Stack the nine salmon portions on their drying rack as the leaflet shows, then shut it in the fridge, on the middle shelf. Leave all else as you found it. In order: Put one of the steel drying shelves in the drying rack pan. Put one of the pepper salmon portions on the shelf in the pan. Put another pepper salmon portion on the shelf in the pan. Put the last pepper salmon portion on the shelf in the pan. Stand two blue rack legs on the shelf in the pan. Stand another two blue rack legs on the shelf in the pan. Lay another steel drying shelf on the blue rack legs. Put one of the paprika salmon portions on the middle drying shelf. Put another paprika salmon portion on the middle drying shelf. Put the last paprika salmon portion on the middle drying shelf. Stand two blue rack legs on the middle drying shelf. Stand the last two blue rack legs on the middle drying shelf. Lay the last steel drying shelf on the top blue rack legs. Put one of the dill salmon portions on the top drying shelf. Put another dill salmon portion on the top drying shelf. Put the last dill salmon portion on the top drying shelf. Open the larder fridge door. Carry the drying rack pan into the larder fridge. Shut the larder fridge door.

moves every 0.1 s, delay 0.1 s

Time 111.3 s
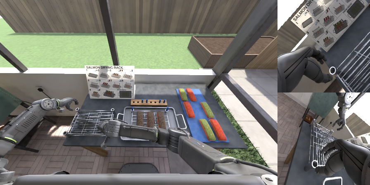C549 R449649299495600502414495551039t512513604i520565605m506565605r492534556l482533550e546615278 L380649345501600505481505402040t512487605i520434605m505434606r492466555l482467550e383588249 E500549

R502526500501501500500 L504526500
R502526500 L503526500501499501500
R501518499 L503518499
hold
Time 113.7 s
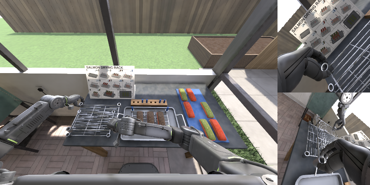C549 R468641299495600504415494552017t512524604i520554606m505553605r492534549l482533544e564614279 L399641345500600506482506402018t512476604i520446605m506445605r492466548l482466544e382587247 E500549

R565500500e564484489 L565498500
R565500501 L565498500r500499500
R565500501 L565499500
R566500501r500501499l500501499 L565498500
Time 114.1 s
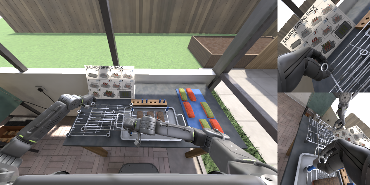C549 R490641300495600504415494552017t512524604i520554605m505553605r491535548l482534544e586609274 L421641346500600506482506402018t512476604i520446605m506445605r491465547l482465543e388596251 E500549

R566500501 L565499500
R566500501 L565498500
R565500501 L565498500
R565500501 L564499500
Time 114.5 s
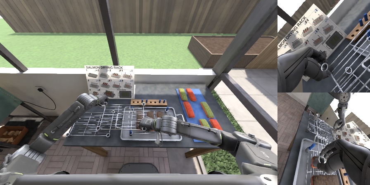C549 R512641300495600504415494552017t512524604i520554605m505553605r491536547l482535543e606598265 L443641346500600506482506402018t512476604i520446605m506445605r491465547l482465543e398606257 E500549

R565500501 L564499500
R565500501 L564499500
R563501501500500500500 L562500500
R560502501 L559501500e542510519
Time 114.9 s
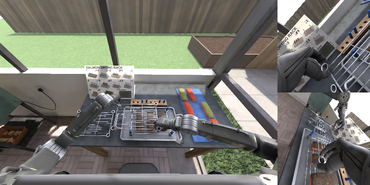C549 R535641300495600503415494552017t512524604i520554605m505553605r491536547l482535543e622581255 L466641347500600506482506402018t512476604i520446605m506445605r491465547l482465543e413613265 E500549

R553505500 L552505499e538507515
R544508500 L544508499e532506511
R528507500 L527507499
L513503499
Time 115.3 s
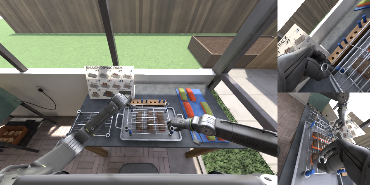C549 R554643301495600503415494552017t512524604i520554605m505553605r491536547l482535543e627567246 L485643347500600506482505402018t512476604i520446605m506445605r491465547l482465543e426616270 E500549

L502500498500500499500
R499499499
hold
hold
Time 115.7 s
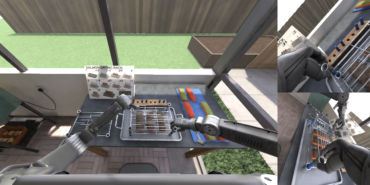C549 R558644301495600503415494552017t512524604i520554605m505553605r491536547l482535543e628566245 L488644347500600506482506402018t512476604i520446605m506445605r491465547l482465543e429617271 E500549

hold
hold
R498499498
R497499498 L499499499
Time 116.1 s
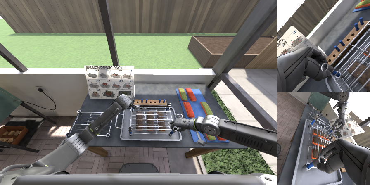C549 R558644301495600503415494552017t512524604i520554605m505553605r491536547l482535543e628566245 L488644347501600506482506402018t512476604i520446605m506445605r491465547l482465543e429617271 E500549

hold
Ri499492497m500494498
hold
Lt503487497m499507498
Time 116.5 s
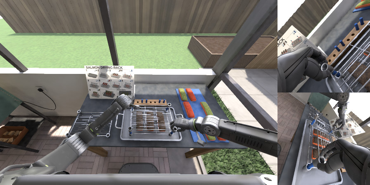C549 R557644301495600503415494552017t512523604i520553605m505553605r491536547l482535543e628566245 L488644347501600506482506402018t512476604i520446605m506445605r491465547l482465543e429617271 E500549

R499500499 L499500499
R498502499 L498502499
R498504500 L497504498
R498506500 L497505498
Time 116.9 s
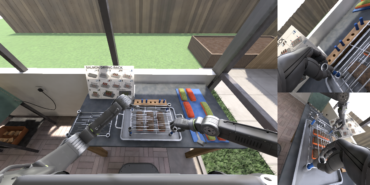C549 R557645301495600503415494552017t512524604i520553605m505553605r491536547l482535543e628566245 L488644347501600506481506402018t512476604i520446605m505445605r491465547l482465543e429617271 E500549

R498506499 L498506499
R498506499 L499506499
R499506499 L499506499
R499506499 L499506499
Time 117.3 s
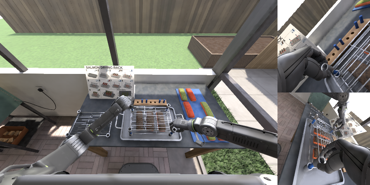C549 R557647301495600503415494552017t512523604i520553605m505553605r491536547l482535543e627568246 L488647347501600506481506402018t513476604i520446605m505445605r491465547l482465543e429617270 E500549

R499506499 L499506499
R499506498 L499506499
R499506498 L499506498
R499505498 L499505498
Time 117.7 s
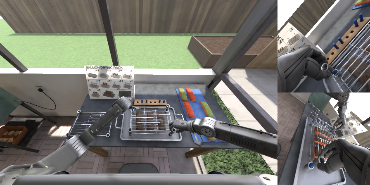C549 R557650301495600503415494552017t512524604i520553605m505553605r491536547l482535543e627569247 L488649347501600506481506402018t513476604i520446605m505445605r491465547l482465543e429618269 E500549

hold
R499499499 L499498499
Lt501487496
hold
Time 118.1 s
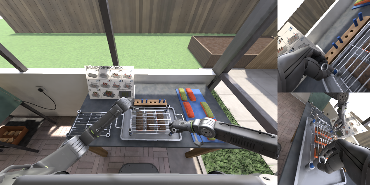C549 R557650301495600503415494552017t512524604i520553605m505553605r491536547l482535543e627570247 L488650347501600506481506402018t513476604i520446605m505445605r491465547l482465543e429618269 E500549

R499499499
hold
hold
Rt501510498i499495499m500496499 Lt501491498i499504499m500504499
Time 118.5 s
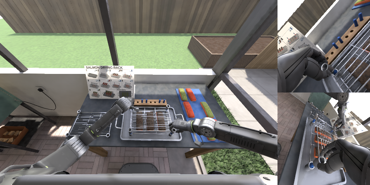C549 R557650301495600503415494552017t512524604i520553605m505553605r491536547l482535543e627570247 L488650347501600506481506402017t512475604i520446605m505445605r491465547l482465543e429618269 E500549

Rt500502500i500499500m500499500 Lt500498500i500501500m500501500
Rt500499500i500501500m500501500 Lt500501500i500499500m500499500
R499500499t500499500i500501500m500501500 Lt500501500i500499500m500499500
Rt500498500i500502500m500502500 Lt500502500i500498500m500498500
Rt500498500i500502500m500503500 Lt500502500i500497500m500497500
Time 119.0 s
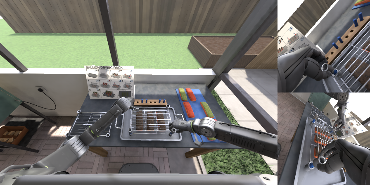C549 R557650301495600503415494552020t512522605i521555605m505555606r491536547l482535543e627570247 L488650347501600506482506402021t512477605i520444605m505443606r491465547l482465543e429618269 E500549

Rt500496500i500503500m500504500 Lt500503500i500497500m500497500
Rt500498500m500504500r500500501l500500501 Lt500503500r500500501l500500501
Ri500502500r500500503l500499503 Lr500500503l500501503
Ri499502500r500499503l501497504 Lm500499499r500501503
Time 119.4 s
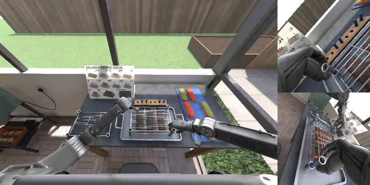C549 R557650301495600503415494552027t512519605i521558605m505559606r491536547l482535543e627570247 L488650347501600506482506402027t512480605i520441605m505440606r491465547l482465543e429618269 E500549

Rr500498505l501498504 Lt501501500i500499500r500501505l501502504
Rt501500500m500500499r500500503l500500503 Ll500500503
R500495500t501497500i500503500m500503499r500500503l500500502 L498495499t501499500i500501500m501501500r500501504
R502482503501499499500t500492500i500508500m500509500 L494482499501500500500l500500501
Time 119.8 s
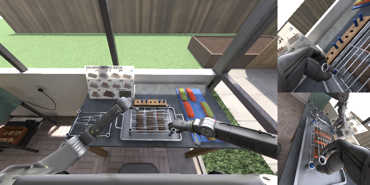C549 R557650301495600503415494552029t512519605i520560605m505560606r492534552l482533548e627570247 L488650347501600506482506402029t512481605i520440605m505440605r492466553l482467547e429618269 E500549

R507472511502497499500t500486500i500513500m500514500r500500502l500500501 L485470499502500500500t500499500l500500501
R515474523505494498500t500485500i500515500m500514500l500500501 L468470500505499500500m500501500r500500501
R524483536508492497500i500510500r500500501 L453478500507499500500l500500501
R530491545511490496500l501500501 L442486500508499500500
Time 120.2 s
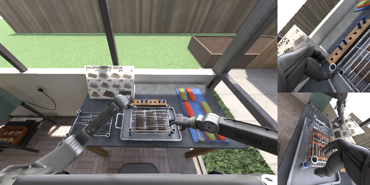C549 R560643305496600506413494549054t512506605i520573606m505573605r492535554l482533549e628566246 L483642347501600508482508402027t513480605i520441605m506441605r492467555l481466549e425617269 E500549

R534495549512489496500r500499501 L437488500509499500500l501501501
R535496551512489496500 L435490500509499500500
R536497551512489496500 L435490500509499500500
R536497551512489496500 L435490500509499500500e455475473
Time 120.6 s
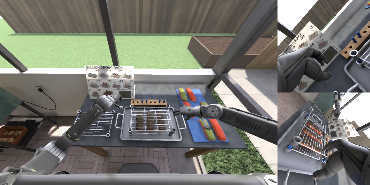C549 R572641322499598518407492536064t513501605i520577605m505577605r492534556l482533550e627568250 L462637348501598519483518403027t513481605i520441605m506441605r492466556l482467550e409613261 E500549

R536497551513489495500 L435490500509499500500e457472473
R536498550513489495500 L435490500509499499500e461470473
R536498550512489495500 L435490500509498499500e465470474
R536498551512489495500 L435490500510498500500e469468475
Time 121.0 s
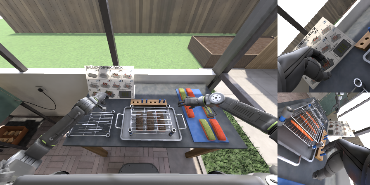C549 R585640341500595532403492522064t513501605i520577605m505577605r492534556l482533550e623574257 L439634349501596529484529406027t513481605i520441605m506441605r492466556l482467550e393603251 E500549

R532498546511491495500 L442491500509499500500e475471479
R521498529508494497500 L462494500e485481487
R510499512 Le494492495
R503500502
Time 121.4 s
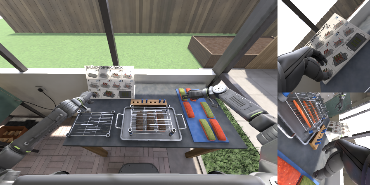C549 R596639357499590544401494510064t513501605i520577605m505577605r492534556l482533550e617580268 L420631349501592539485539409027t513481605i520441605m506441605r492466556l482467550e384593243 E500549

hold
hold
L500499499 B500499501
B502491504
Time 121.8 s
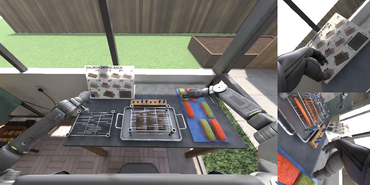C549 R597639358499589545401495509064t513501605i520577605m505577605r492534556l482533550e616580269 L419631349501592539486539409027t513481605i520441605m506441605r492466556l482467550e383593243 E500549

B506480509
B509467514
B512457518
B515449522
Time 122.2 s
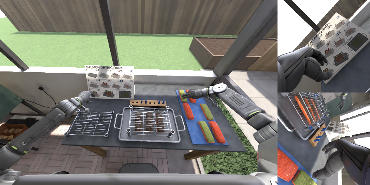C549 R598639359500589545401496509064t513501605i520577605m505577605r492534556l482533550e619580269 L420631350502592539486539409027t513481605i520441605m506441605r492466556l482467550e386593244 E500549

B516444525
B517442526
B516443525
B515447523
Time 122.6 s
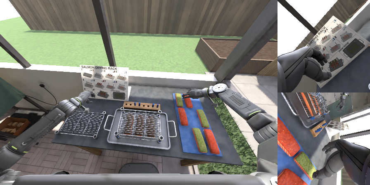C549 R597640358500589545401495509064t513501605i520577605m505577605r492534556l482533550e616580269 L418631349501592539486539409027t513481605i520441605m506441605r492466556l482467550e383593243 E500549

B513454520
B510464516
R497498499500500499500 B507475511
R496497498 B504488506
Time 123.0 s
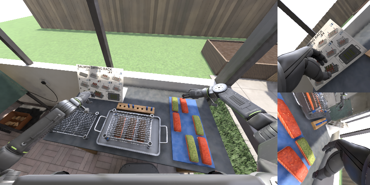C549 R596640358499589545401495509064t513501605i520577605m505577605r492534556l482533550e615580268 L418630349501592539485539409027t513481605i520441605m506441605r492466556l482467550e382593242 E500549

hold
hold
hold
hold
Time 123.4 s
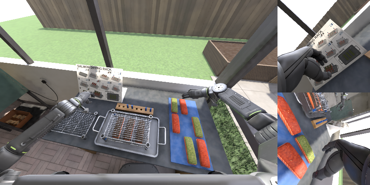C549 R597639358500589545400496509064t513501605i520577605m505577605r492534556l482533550e617580268 L418631349501592539486539409027t513481605i520441605m506441605r492466556l482467550e383592242 E500549

hold
hold
hold
hold
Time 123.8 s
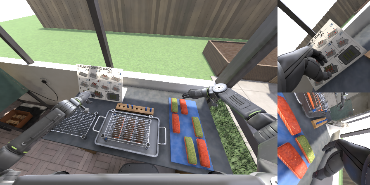C549 R597640358500590545401496509064t513501605i520577605m505577605r492534556l482533550e616580269 L418631349501592539486539409027t513481605i520441605m506441605r492466556l482467550e383593243 E500549

hold
hold
hold
R502523498500502500500
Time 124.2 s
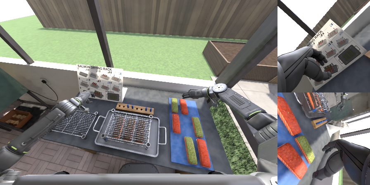C549 R597639358500589545401496509064t513501605i520577605m505577605r492534556l482533550e616580269 L419631349501592539486539409027t513481605i520441605m506441605r492466556l482467550e384593243 E500549

R503545497500503500500
R503558496500503500500
R502556497501503500500
R501549497
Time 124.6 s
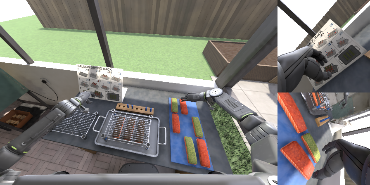C549 R598652358501590544401495512064t513501605i520577605m505577605r492534556l482533550e612586270 L419631349501592539486539409027t513481605i520441605m506441605r492466556l482467550e383593243 E500549

R500541498
R500527498
hold
hold
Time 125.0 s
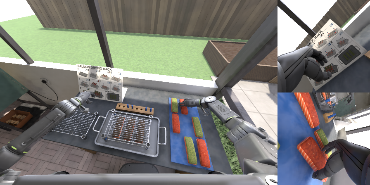C549 R598667358501589545401495513064t513501605i520577605m505577605r492534556l482533550e604594274 L419631349501592539486539409027t513481605i520441605m506441605r492466556l482467550e383593243 E500549

Rt500502500i500498500m500497500
Rt500508500i500492500m500492500
Rt500511500i500489500m500488500
Rt500511500i500489500m500488500
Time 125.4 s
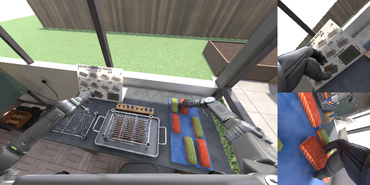C549 R598668358502589545401495513058t513503605i520575606m505574605r492534556l482533550e603594275 L419631349501592539486539409027t513481605i520441605m506441605r492466556l482467550e384593243 E500549

Rt500509500i500495500m500495500
Rt500502500i500499500m500500499
Rt500508499i500497499m500498499r500500498l500500498
Rt501513498i499494499m500494498
R500496499t501514498r500500497
R499478498t501515498i499491499m500491499l501500498
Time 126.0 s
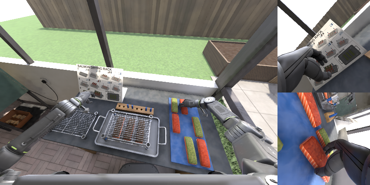C549 R598668358502589545401495513044t513511605i520567605m505567605r492534554l482533549e603594275 L419631349501592539486539409027t513481605i520441605m506441605r492466556l482467550e383593243 E500549

R498460497i499490499r500500498e527478485
R490452491r500500498l501500498
R480456484t500515498r500500498l500500498
R466467474
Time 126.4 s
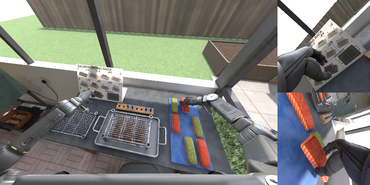C549 R597658357503589545401496514042t513511605i520566605m506565605r492533552l483533547e611588270 L419631349501592539486539409027t513481605i520441605m506441605r492466556l482467550e383593242 E500549

R455476466i500492499r500500498l500500498
R448483461500501501500
R445485459
R445486459r500501498l500501499
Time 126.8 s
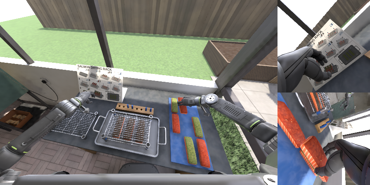C549 R584649347503589545401496514042t513511605i520566605m506565605r492533549l482533544e620581260 L419631349501592539486539409027t513481605i520441605m506441605r492466556l482467550e383593243 E500549

R445486459
R444487461499500501500
R443488463
R440490467
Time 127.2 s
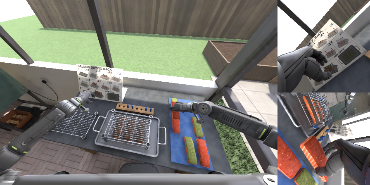C549 R565644333504589545401496515042t513511605i520566605m506565605r492534548l482534543e623576255 L419631349501592539486539409027t513481605i520441605m506441605r492466556l482467550e384593243 E500549

R438492472500500501500t501516498m499492498r499501499l500501499
R437495478
R435496483e475537518
R434497486e469541521
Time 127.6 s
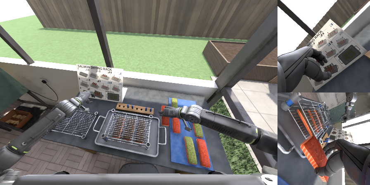C549 R543642323503590544401496515041t513511605i520566605m505565605r491535547l482535543e620582257 L419631349501592539486539409027t513481605i520441605m506441605r492466556l482467550e384593243 E500549

R433498487e462543522
R433499487e456543521
R434499488
R434499487
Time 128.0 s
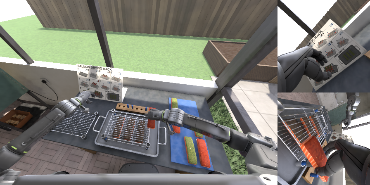C549 R520641319503590544401496515041t513511605i520566605m505565605r491535547l482535542e608597265 L419631349501592539486539409027t513481605i520441605m506441605r492466556l482467550e384593243 E500549

R434499487
R433499487
R434499488
R434499488501500501500
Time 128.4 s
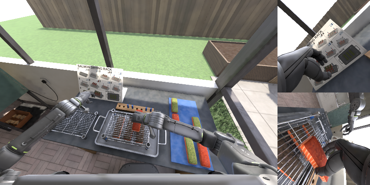C549 R497642315503590544401496515041t513511605i520566605m505565605r491535547l482535542e588610271 L419631349501592539486539409027t513481605i520441605m506441605r492466556l482467550e384593243 E500549

R436500489
R441504492
R450506496
R468506499
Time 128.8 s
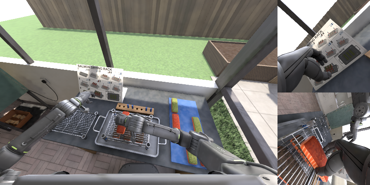C549 R474643312503589545401496516041t513511605i520566605m505565605r491535547l482535542e567616274 L419631349501592539486539409027t513481605i520441605m506441605r492466556l482467550e384593243 E500549

hold
hold
R501499499
hold
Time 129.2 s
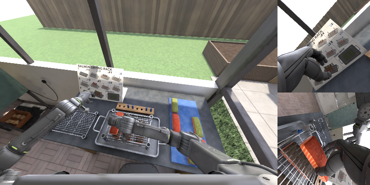C549 R465644312503589545401495516041t513511605i520566605m505565605r491535547l482535542e559617274 L419631349501592539486539409027t513481605i520441605m506441605r492466556l482467550e385593243 E500549

hold
R501504499
R502509500
R502512500500501500500
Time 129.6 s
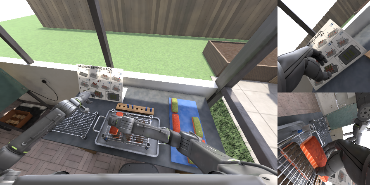C549 R465645312503589545401495515041t513511605i520566605m505565605r491535547l482535542e559617274 L419631349501592539486539409027t513481605i520441605m506441605r492466556l482467550e384593243 E500549

R502512499t500512498i499494499m500494498r500501500
R501508498t500504500i500498500m500498500
Rt500499500i500501500m500501500r500499500
Rt500499500m500501500r500499500
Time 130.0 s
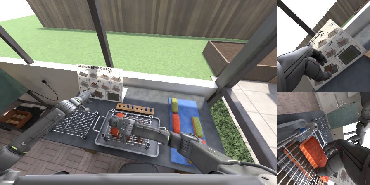C549 R465649312503589545401495516042t513510605i520566605m505565605r491536547l482535542e559618273 L419631349501592539486539409027t513481605i520441605m506441605r492466556l482467550e384593243 E500549

R502500499t500499500i500502500m500502500
Rt500499500i500502500m500502500
Rt500496500i500505500m500506500r500500501l500500501
Rt500497500i500504500m500506500r500500503l500499503
Rt500499500m500504500r500501504l500498505
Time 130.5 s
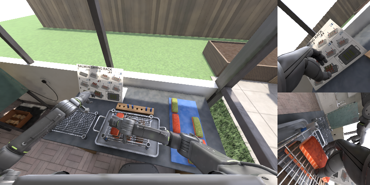C549 R466649312503589545401495516052t512506605i520571605m505571605r491535548l482535543e559618273 L419631349501592539486539409027t513481605i520441605m506441605r492466556l482467550e384593243 E500549

Rm500501500r500499505l500499503
R501497499t500497500i500503500m500503500r500499503
R506485499t500495500i500506500m500505500r500500502l501500501
R515473499499500500500r500500502
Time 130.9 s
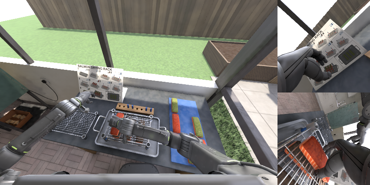C549 R466649312503589545401495516057t512505605i520574605m505574605r491534553l481533547e559618273 L419631349501592539486539409027t513481605i520441605m506441605r492466556l482467550e384593243 E500549

R533474499l500500501
R550483499498500500500r500500502l500500501
R563493499498500500500l500500501e560487496
R568497499497499501500r500500501l500500501
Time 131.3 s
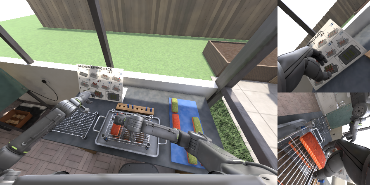C549 R478641312503590543401495516064t512501605i520578605m505578605r492534555l482533548e568616274 L419631349501592539486539409027t513481605i520441605m506441605r492466556l482467550e384593243 E500549

R570499498l500500501
R570499498497500500500
R571499498497500500500l501500501
R571499499497500500500
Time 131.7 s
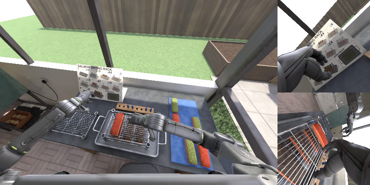C549 R501641312502591541401495516064t512501605i520578605m505578605r492534555l482533549e591609269 L419631349501592539486539409027t513481605i520441605m506441605r492466556l482467550e384593243 E500549

R571500499
R571500499497500500500
R570501500497500500500
R569503502496499500500
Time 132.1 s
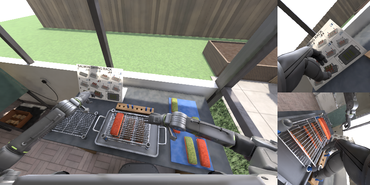C549 R526641311501592538401495515064t512501605i520578605m505578605r492534555l482533550e612595261 L419631349501592539486539409027t513481605i520441605m506441605r492466556l482467550e384593243 E500549

R567508507496499500500
R565513511495500501500
R563517517494500501500
R562521520494500501500
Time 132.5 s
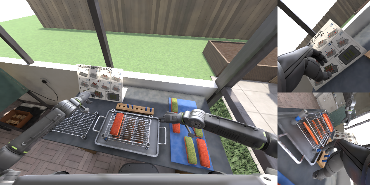C549 R549644314500594533401495514064t512501605i520578605m505578605r492534555l482533550e623578254 L419631349501592539486539409027t513481605i520441605m506441605r492466556l482467550e384593243 E500549

R560526520495500501500
R555528517497500501500
R537521510
R518510504
